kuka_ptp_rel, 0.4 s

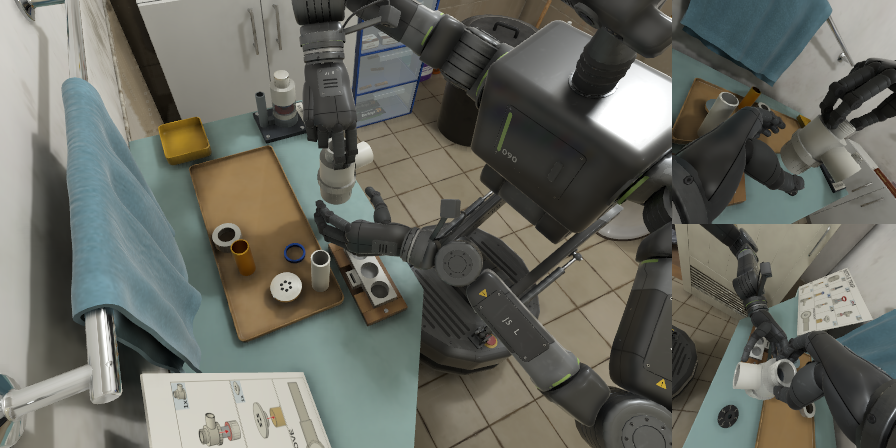R joints 135 63 -93 115 120 -69 -10, 441 -178 957, -2 1 -100, 42 91 0, 33, tips 10 22 123, 25 69 125, 6 71 125, -10 43 56, -22 41 51. L joints 76 30 -77 122 18 -30 133, 449 -137 871, -19 -96 -19, -98 19 0, 83, tips 15 2 124, 21 -95 125, 4 -96 125, -12 -97 122, -28 -97 106. Torso joints 122. Base. Camera 714 182 1392, -35 -45 -82, -82 57 4

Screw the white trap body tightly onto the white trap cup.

R: PTP_REL {A1 -2.80, A2 -2.60, A3 1.62, A4 -4.88, A5 6.51, A6 -4.90, A7 -15.46}
R: GRIP(17.6)
L: PTP_REL {A1 -1.66, A2 -5.55, A3 -0.24, A4 -2.39, A5 -3.16, A6 -2.70, A7 0.33}
